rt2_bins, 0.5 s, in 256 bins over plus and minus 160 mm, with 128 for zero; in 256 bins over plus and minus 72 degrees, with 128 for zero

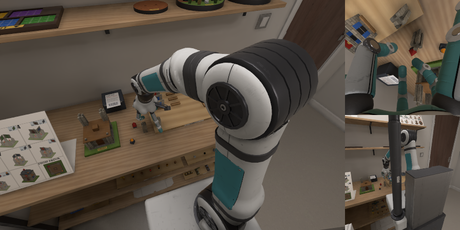R 538 129 139, 31 2 -95, -5 100 0, 39, tips 0 -28 147, 112 -37 130, 16 22 147, -16 22 147, -112 -36 130. Base. Head -18 49. Camera 15 164 717, 62 -20 -76, -30 -95 0

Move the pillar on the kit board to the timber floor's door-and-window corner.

0 122 93 110 128 128 128 192 128 128 128 128 128 128 128 128 128 128 128 128 128 128 128 128 128 128 128 128
